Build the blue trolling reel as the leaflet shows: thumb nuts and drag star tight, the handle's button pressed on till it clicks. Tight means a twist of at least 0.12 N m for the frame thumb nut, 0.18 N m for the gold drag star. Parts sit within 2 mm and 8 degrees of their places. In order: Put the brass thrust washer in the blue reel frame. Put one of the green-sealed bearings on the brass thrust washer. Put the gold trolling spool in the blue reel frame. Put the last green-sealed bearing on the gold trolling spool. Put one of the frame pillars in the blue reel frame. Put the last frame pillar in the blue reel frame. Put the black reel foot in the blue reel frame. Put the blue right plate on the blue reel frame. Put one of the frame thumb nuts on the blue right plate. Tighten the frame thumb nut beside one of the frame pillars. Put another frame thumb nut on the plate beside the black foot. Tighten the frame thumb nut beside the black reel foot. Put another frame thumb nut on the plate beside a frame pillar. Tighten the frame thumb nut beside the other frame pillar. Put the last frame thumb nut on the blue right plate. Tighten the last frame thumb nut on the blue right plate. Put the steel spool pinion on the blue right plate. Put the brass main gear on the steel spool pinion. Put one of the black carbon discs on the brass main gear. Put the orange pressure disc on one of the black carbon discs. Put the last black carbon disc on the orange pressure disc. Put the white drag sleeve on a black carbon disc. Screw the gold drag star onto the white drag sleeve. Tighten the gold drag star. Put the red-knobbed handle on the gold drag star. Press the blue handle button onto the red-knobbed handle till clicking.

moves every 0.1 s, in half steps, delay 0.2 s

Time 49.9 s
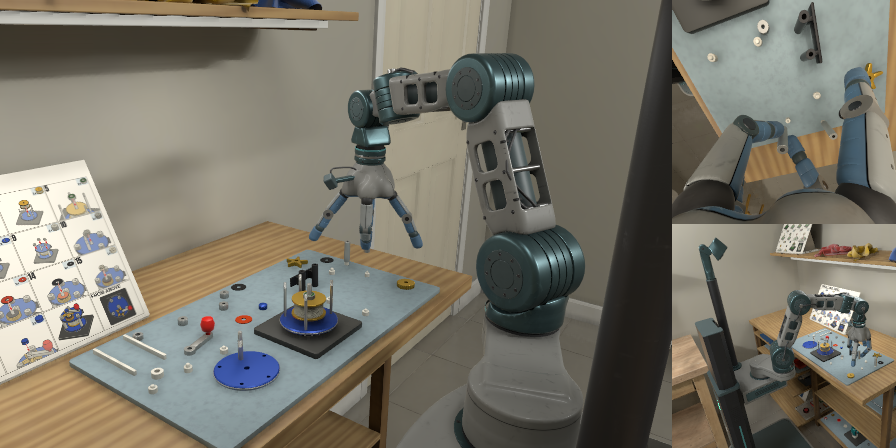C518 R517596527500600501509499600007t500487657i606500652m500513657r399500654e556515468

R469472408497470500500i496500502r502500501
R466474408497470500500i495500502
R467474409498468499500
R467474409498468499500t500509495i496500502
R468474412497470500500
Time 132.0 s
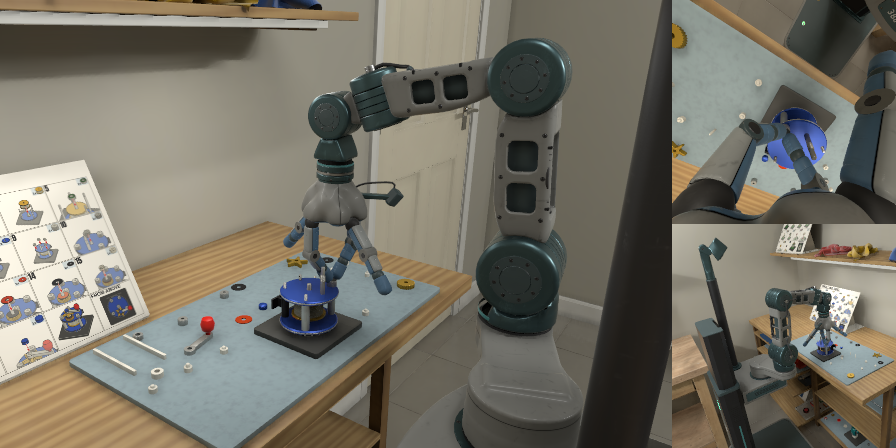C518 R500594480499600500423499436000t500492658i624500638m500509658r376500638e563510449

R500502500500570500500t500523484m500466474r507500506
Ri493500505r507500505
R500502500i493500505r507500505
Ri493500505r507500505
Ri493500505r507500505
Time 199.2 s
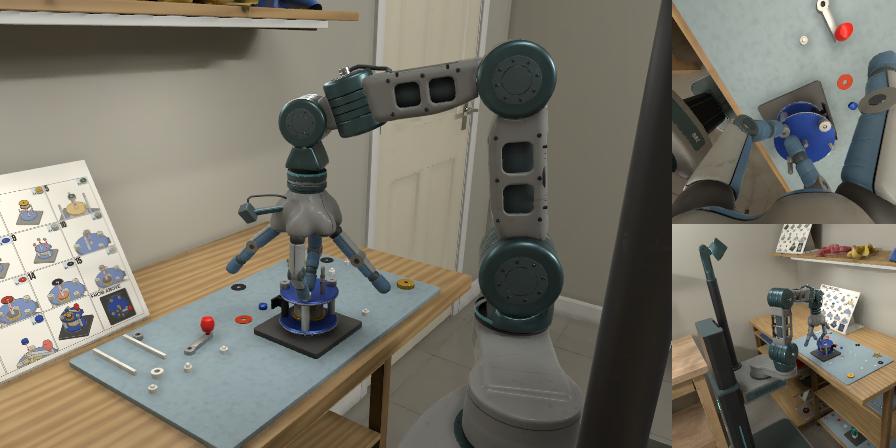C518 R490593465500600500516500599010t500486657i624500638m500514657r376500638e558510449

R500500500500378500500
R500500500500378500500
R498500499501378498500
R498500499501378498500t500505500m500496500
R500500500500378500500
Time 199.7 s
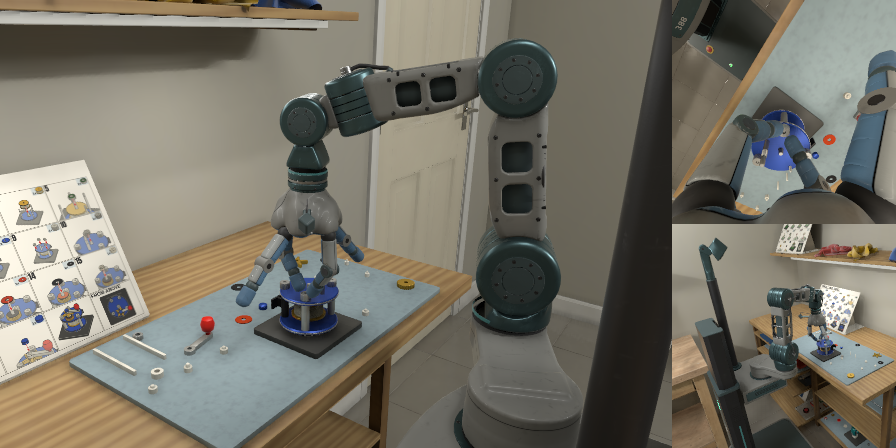C518 R490593465499600500420500560010t500486657i624500638m500514657r376500638e558510449

R502502501500386500500t500505500m500495500
R500502500500432500500t500505500m500495500
R498502499500490500500t500504500m500495500
R498502499500554500500t500503499m500497499
R498504499500600500500t500508495i498500502m500489493r502500502
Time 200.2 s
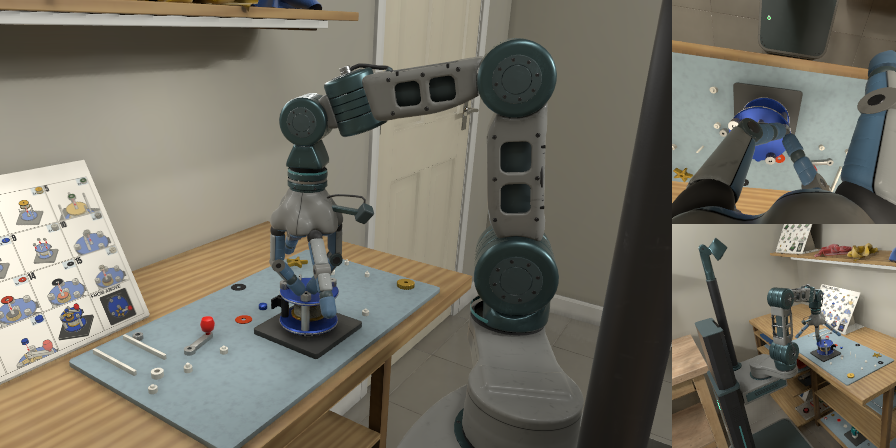C518 R490593465500600499405500468000t500491658i624500638m500510657r376500638e558510449

R499504502501622498500t500514492i495500504m500480488r506500505e499506502
R500502500500626500500t500516491i493500506m500478486r507500506
R500502500500626500500i493500505r507500506
R499504502500626500500t500515491i493500505r507500505
R499504502500624500500i493500505r507500505
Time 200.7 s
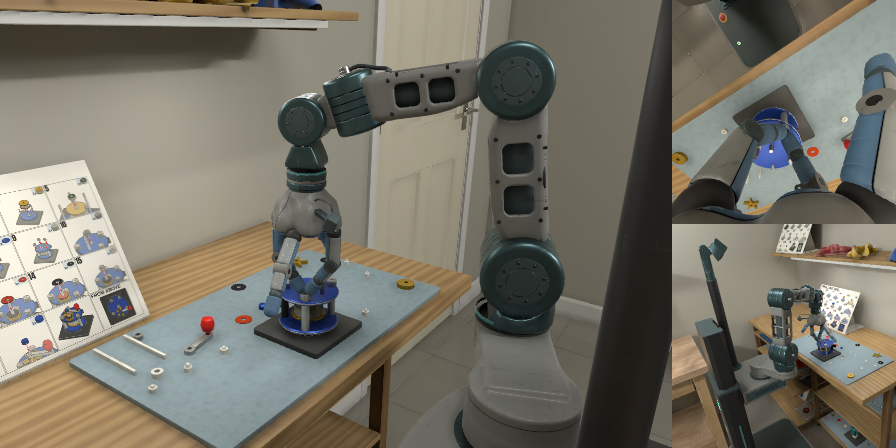C518 R490593465500600500411500546000t500492658i620500641m500509658r380500642e558511449

R499504502500624500500i493500505r507500505
R500504500500626500500i494500504r507500505
R500504500500616500500i495500503r506500504
R500502500500570500500t500510494i501500500m500484490r500500499
R500502500500512500500t500501497i510500494m500496496r490500493
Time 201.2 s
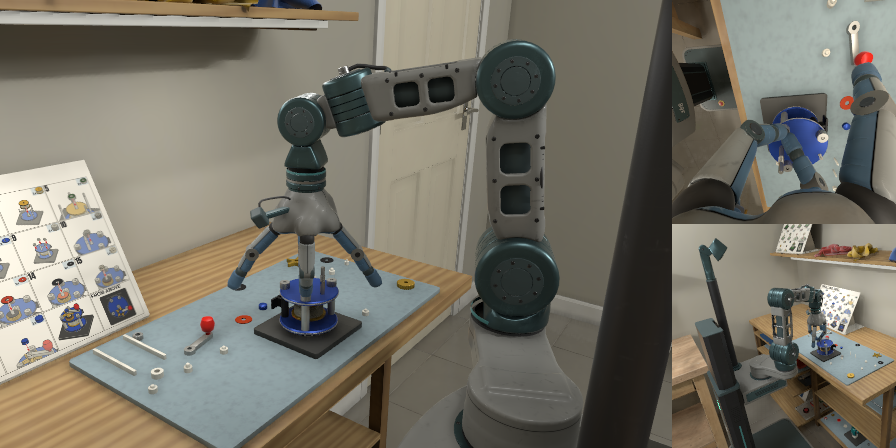C518 R490593465500600500503500600000t500493658i610500648m500509658r390500649e558511449

R500502500500448500500t500494500i511500492m500504500r487500490
R500500500500402500500t500493500i512500491m500506500r487500490
R500500500499382502500m500507501r491500492
R500500500500378500500i505500496m500504501
R502500501500376500500t500500501
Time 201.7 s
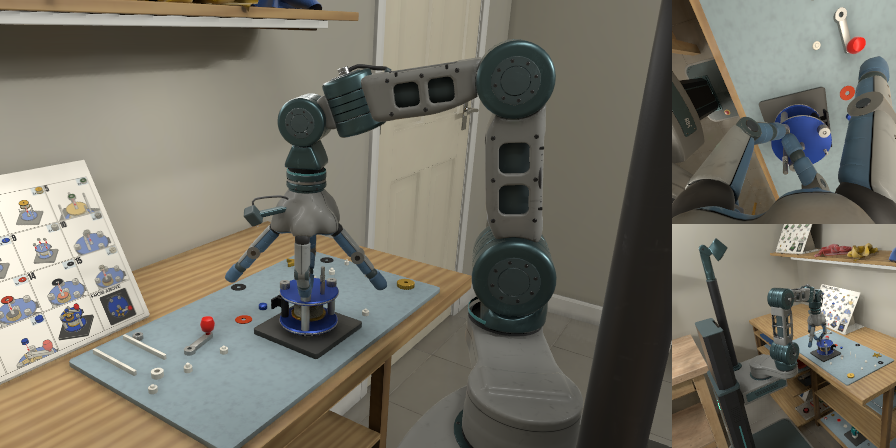C518 R490593465500600500496500600003t500488657i619500642m500511657r381500643e558510449

R500500500500376500500r499500499
R500500500500378500500t500501500m500499500
R500500500500378500500t500506500m500494500
R500500500500378500500
R500502500502386501500t500506500m500494500
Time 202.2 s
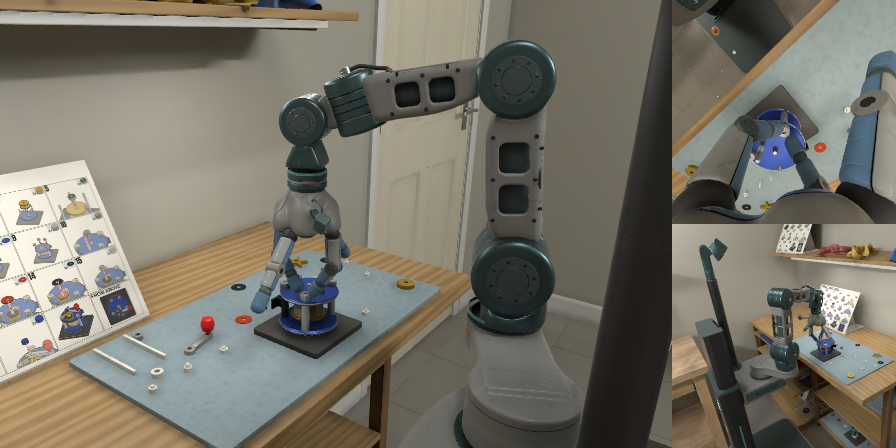C518 R490593465500600500408500540010t500486658i624500638m500515658r376500638e558510449

R498502499502432501500m500496499
R498504499501490498500t500507496i499500501m500491495r502500502
R497504500501554498500t500512493i496500504m500483490r505500505
R497504500500600500500t500516491i493500506m500478486r507500506
R500504500500622500500i493500506r507500506
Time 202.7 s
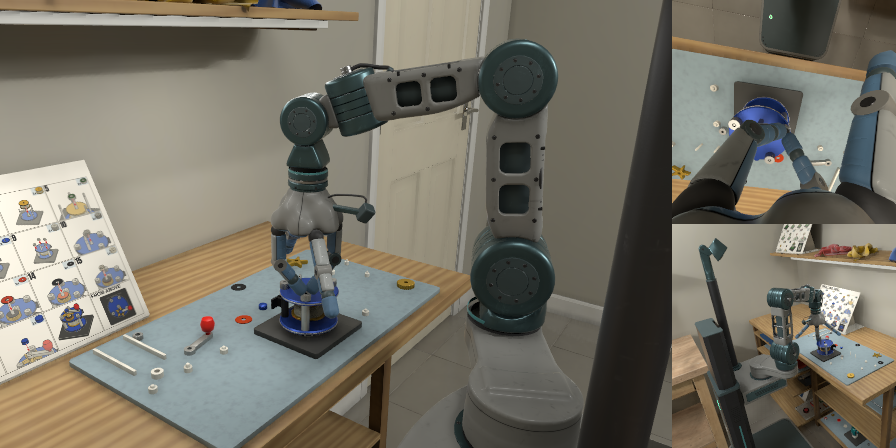C518 R490593465500600500405500469000t500492658i624500638m500509658r376500638e558510449

R499504502500626500500i493500506r507500505
R499504502500626500500i493500505r507500505e501504506
R499504502500626500500i493500505r507500505
R500504500500626503500i494500504r507500505
R499504502500626500500i493500504r507500505
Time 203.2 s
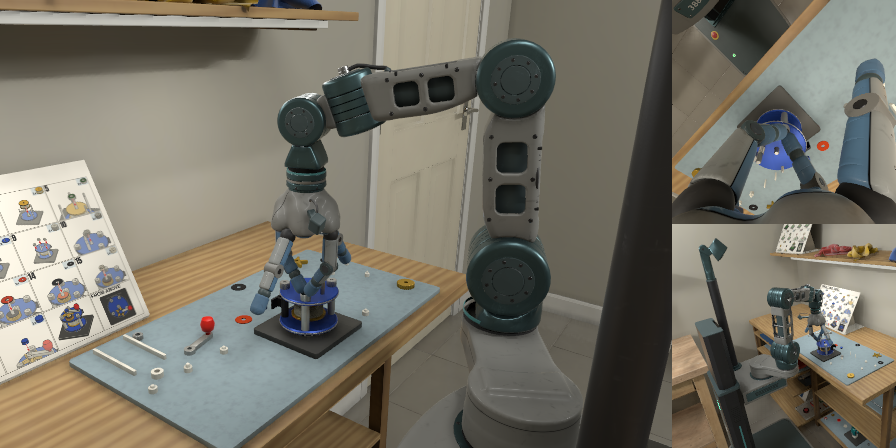C518 R490593465501600500423500564000t500492658i615500646m500508658r386500646e558510449

R499504502500626500500i494500504r507500504
R499504502500616500500t500514491i495500503r504500502
R500504500500570500500t500510493i502500499m500484490r497500498
R502502501500512500500t500500497i512500492m500496496r487500491
R500502500500450500500t500494500i517500488m500504500r482500487
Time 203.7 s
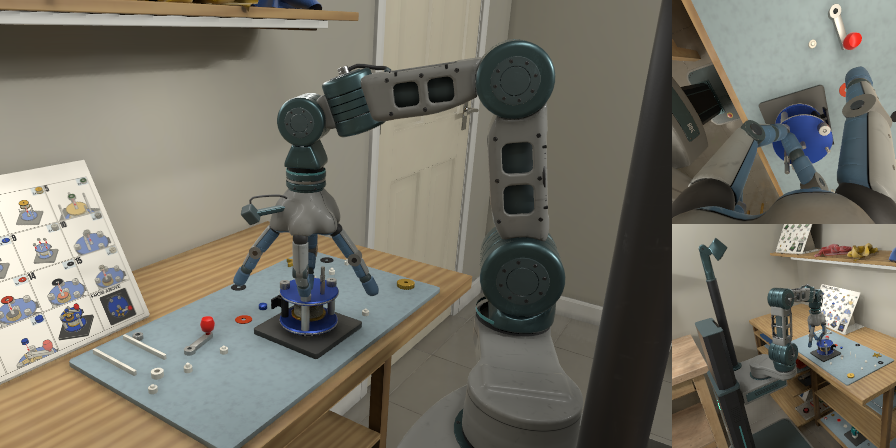C518 R490593465500600500522500598000t500493658i606500652m500509658r396500653e558510449

R500500500500404500500t500494500i515500488m500506500r484500488
R500500500499382502500i508500494m500507501
R500500500500378500500i505500496m500504501
R500500500500376500500
R500500500500376500500
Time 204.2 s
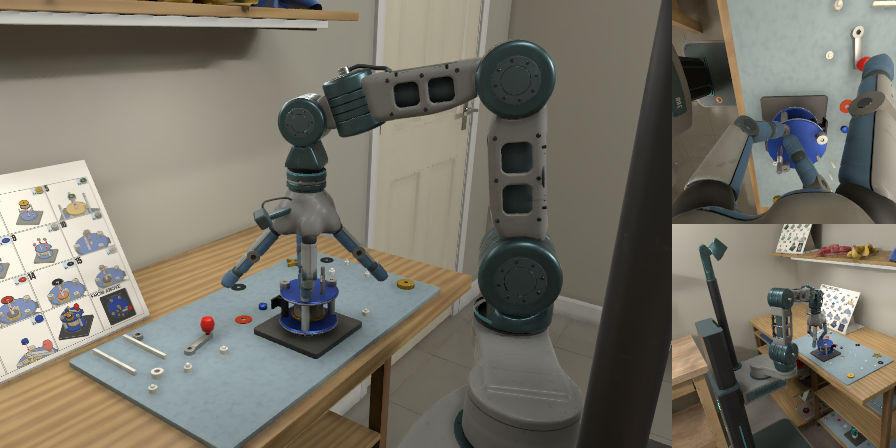C518 R490593465500600500474500597007t500486657i622500640m500513657r378500640e558510449

R500500500500378500500
R500500500500378500500t500504501m500495500
R498500499500378500500
R500502500502386501500t500505500m500494500
R500502500502432501500t500506499m500494499
